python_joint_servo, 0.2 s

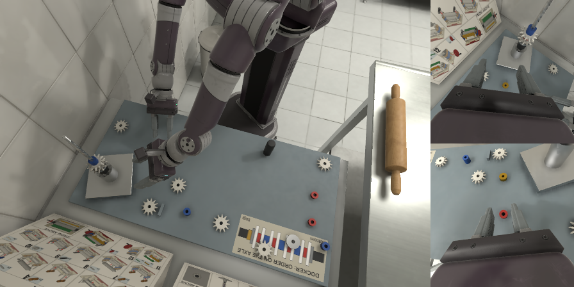R joints -28 51 94 1 130 19 35, 494 107 76, 49 55 -67, 75 -67 0, 39. L joints 15 38 73 32 95 30 54, 624 229 178, 67 -33 -66, -44 -90 0, 67. Torso joints 821. Base. Camera 593 533 849, -26 -33 -91, -80 61 1
right.servo_j([-0.493, 0.893, 1.641, 0.019, 2.260, 0.331, 0.609])
right.gripper.move(0.039)
left.servo_j([0.268, 0.660, 1.274, 0.553, 1.661, 0.522, 0.935])
left.gripper.move(0.067)
torso.move(0.821)
base.move(0.000, 0.000, 0.000)

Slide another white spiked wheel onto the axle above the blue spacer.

right.servo_j([-0.493, 0.892, 1.643, 0.017, 2.262, 0.330, 0.608])
left.servo_j([0.376, 0.643, 1.316, 0.563, 1.656, 0.556, 0.888])
